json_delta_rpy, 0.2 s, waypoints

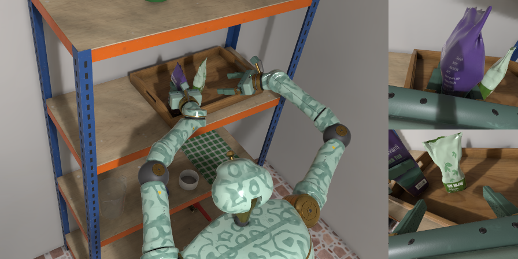R 679 -363 101, 75 50 -43, 55 -83 -1, 104. L 742 -180 112, 96 -27 -10, -27 -96 1, 30. Camera -323 598 1157, 55 -46 -69, -55 -83 12

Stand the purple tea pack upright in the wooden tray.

{"right": {"position": {"x": -0.4, "y": -0.1, "z": 0.1}}, "left": {"position": {"x": -0.1, "y": 0.1, "z": -4.8}, "rotation": {"roll": 0.0, "pitch": 0.0, "yaw": 0.1}, "grip": 0.26}}
